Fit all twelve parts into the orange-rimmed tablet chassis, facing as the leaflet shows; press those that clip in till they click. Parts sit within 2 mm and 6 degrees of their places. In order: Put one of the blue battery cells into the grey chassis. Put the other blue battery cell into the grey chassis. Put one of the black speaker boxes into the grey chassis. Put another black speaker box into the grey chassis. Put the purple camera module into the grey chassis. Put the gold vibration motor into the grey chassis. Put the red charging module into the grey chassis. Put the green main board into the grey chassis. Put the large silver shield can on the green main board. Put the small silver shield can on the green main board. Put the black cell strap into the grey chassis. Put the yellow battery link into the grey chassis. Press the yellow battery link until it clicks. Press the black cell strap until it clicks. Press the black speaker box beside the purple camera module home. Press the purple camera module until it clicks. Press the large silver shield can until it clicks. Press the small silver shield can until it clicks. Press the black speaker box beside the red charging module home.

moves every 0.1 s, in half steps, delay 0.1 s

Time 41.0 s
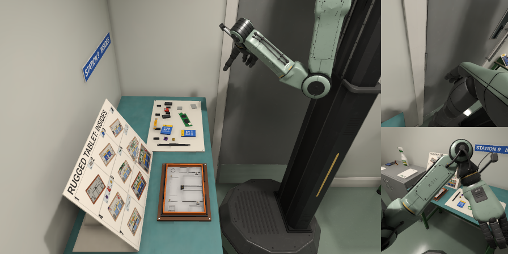C538 R558630541476593529577500564115t519487648i527625649m505626650r484626645e622616472

hold
Rm500498500
Ri497500500m500477498r500488501
Ri495500500m501448482r500451492
Ri493500499m502436455r502430465
Rm502455450r503442438
Rm502481465r503474446
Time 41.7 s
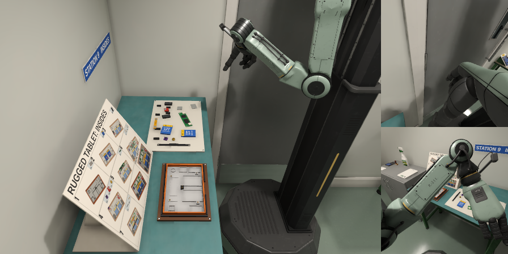C538 R558630541476593529577500564086t519487647i521622649m506562617r484562623e622616472

Rm501496487r501495471
Rm500499493
Ri500501500m500500494
R496500498t500503501i500497500
R492502494t500507501i500493500
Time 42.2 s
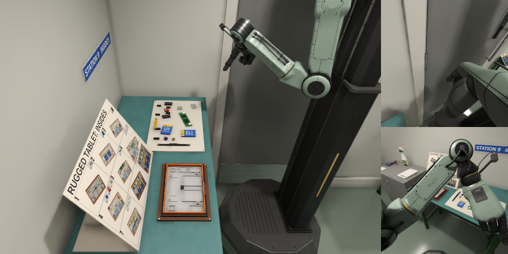C538 R558630541476593529577500564081t520487648i520621650m508553590r487548580e622616472

R480504485502498502500t500510501i500491500
R467508473504494504500t500511500i500491500
R451514460506488504500t500510500i500490500
R438520448506482506500t500510500i500490498
R432522440506476508500t500510500i500489492
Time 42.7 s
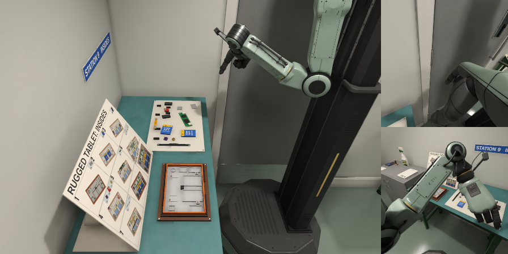C538 R548633534472591531573499569057t520502649i520605650m508553589r487548580e622616475

R430526438506474508500t500510495i501490486
R432530438506472508500t501511488i502491484
R434532436504472508500t501510484i501497492
R436536434502472508500t501505489i501498494
R436538434500470508500t501504491i500499498
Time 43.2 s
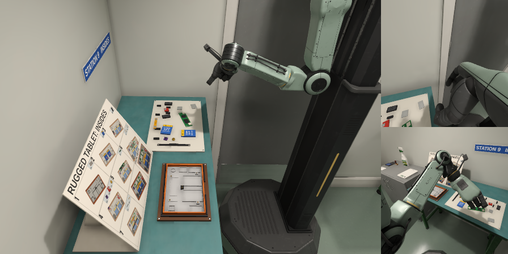C538 R529640516458586528554499584033t521520635i522591633m508553589r487548580e622616480

R438540436500470506500t500507498i501493498m500500499r500500498
R440544436500470504500t500501498i500499500m500500501r500500499
R444548436498470502500t500503499i500497499m500499500
R448552436498470498500t501498498i500503500m500500501r500500501
R452558436498472498500
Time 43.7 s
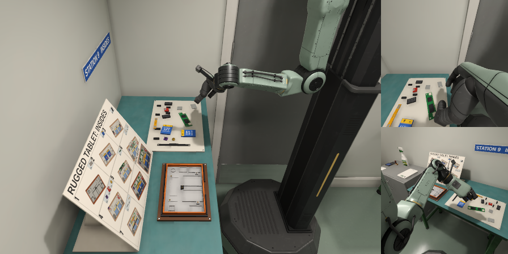C538 R512653498450585516530499596026t522525630i522587630m508552589r487548579e618617482

R458566439496472496500t500498499
R468572445496472494500
R478580451498474494500
R489578462498478494500
R501568476498484494500
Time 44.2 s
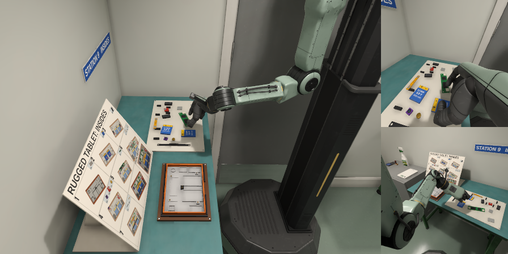C538 R503673482452587504505499600029t522523629i522589630m508553590r487548580e613617481

R508554488498492492500
R510538494
R508524498498500496500
R506514500498500496500
R500506500
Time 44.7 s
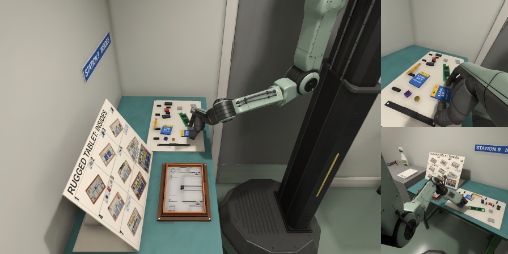C538 R505684479456590500500500600029t522523629i522589630m508553590r487548580e612618481

hold
R500500500
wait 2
R500500502
R498502506
R494506510500498498500
R489514518
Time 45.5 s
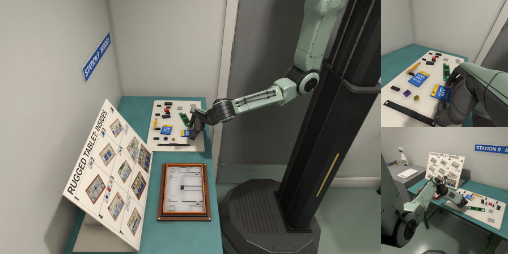C538 R505685479457590500500500600029t522523629i522589630m508553590r487548580e612618481

R489522524500498500500
R491522516500498500500
R496518506502498500500
R498512502
R500506500500500500500
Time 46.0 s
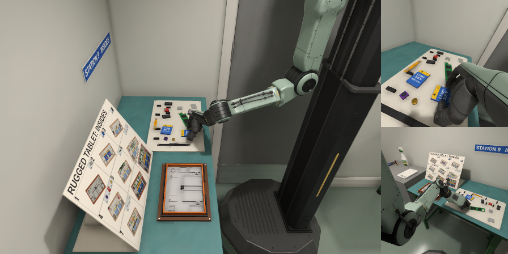C538 R503690483457590499498500600029t522523629i522589630m508553590r487548580e610618480

hold
R502500500
Rt500501500i500498500
R500500500t500504500i500495500
Ri500495500
